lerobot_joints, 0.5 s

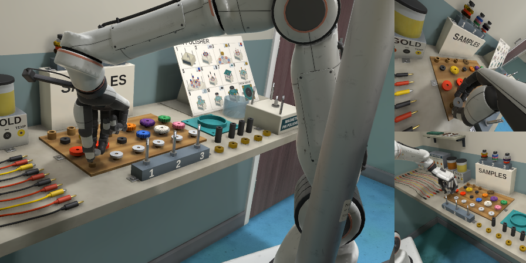R joints -47 11 103 -63 78 75, 521 309 46, 0 -1 -100, 83 -55 0, 25, tips 22 44 177, 34 90 178, 9 89 178, -14 57 87, -29 57 78. Torso joints 394. Base. Camera -360 558 463, 80 -49 -36, -49 -87 10
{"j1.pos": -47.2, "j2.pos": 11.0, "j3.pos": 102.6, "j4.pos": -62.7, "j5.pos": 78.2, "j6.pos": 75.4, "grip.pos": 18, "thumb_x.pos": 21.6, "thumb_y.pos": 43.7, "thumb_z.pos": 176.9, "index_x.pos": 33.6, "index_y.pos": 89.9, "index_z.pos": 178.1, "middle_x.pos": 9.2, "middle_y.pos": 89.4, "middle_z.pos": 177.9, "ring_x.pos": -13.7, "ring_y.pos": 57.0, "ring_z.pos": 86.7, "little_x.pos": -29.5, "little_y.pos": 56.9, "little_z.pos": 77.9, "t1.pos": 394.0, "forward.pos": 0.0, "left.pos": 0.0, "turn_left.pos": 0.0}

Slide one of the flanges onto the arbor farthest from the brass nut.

{"j1.pos": -44.8, "j2.pos": -4.8, "j3.pos": 112.1, "j4.pos": -62.7, "j5.pos": 82.5, "j6.pos": 67.6, "grip.pos": 7, "thumb_x.pos": 22.7, "thumb_y.pos": 59.2, "thumb_z.pos": 172.7, "index_x.pos": 32.7, "index_y.pos": 82.3, "index_z.pos": 176.1, "middle_x.pos": 8.2, "middle_y.pos": 81.8, "middle_z.pos": 174.9, "ring_x.pos": -14.6, "ring_y.pos": 59.4, "ring_z.pos": 80.5, "little_x.pos": -29.8, "little_y.pos": 58.4, "little_z.pos": 73.1, "t1.pos": 394.0, "forward.pos": 0.0, "left.pos": 0.0, "turn_left.pos": 0.0}
